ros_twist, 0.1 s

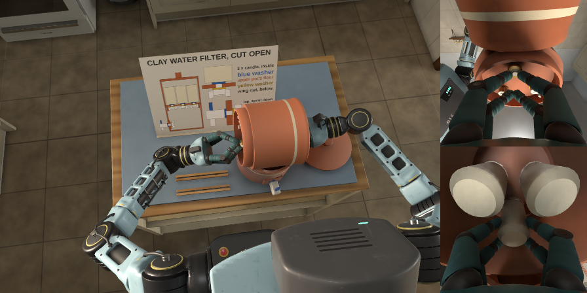R 415 -77 1030, -3 97 -24, 99 0 -10, 35, tips 18 -25 130, 19 26 131, -19 24 130, -19 -23 130. L 411 57 1047, -1 -94 35, 100 0 4, 6, tips 19 13 131, 19 -9 131, -19 -6 131, -19 6 131. Base. Camera 110 136 1941, 32 -4 -95, -13 -99 0

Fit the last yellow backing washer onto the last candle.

right_twist: {linear: {x: 0.000, y: 0.000, z: 0.000}, angular: {x: 0.00, y: 0.00, z: 0.00}}
right_gripper: {position: 0.020}
right_thumb: {thumb_x: 0.000, thumb_y: 0.000, thumb_z: 0.000}
right_index: {index_x: 0.000, index_y: 0.000, index_z: 0.000}
right_middle: {middle_x: 0.000, middle_y: 0.000, middle_z: 0.000}
right_ring: {ring_x: 0.000, ring_y: 0.000, ring_z: 0.000}
left_twist: {linear: {x: -0.001, y: -0.004, z: 0.005}, angular: {x: 0.00, y: 0.00, z: 0.00}}
left_gripper: {position: 0.000}
left_thumb: {thumb_x: 0.000, thumb_y: 0.000, thumb_z: 0.000}
left_index: {index_x: 0.000, index_y: 0.000, index_z: 0.000}
left_middle: {middle_x: 0.000, middle_y: 0.000, middle_z: 0.000}
left_ring: {ring_x: 0.000, ring_y: 0.000, ring_z: 0.000}
cmd_vel: {linear: {x: 0.000, y: 0.000}, angular: {z: 0.00}}
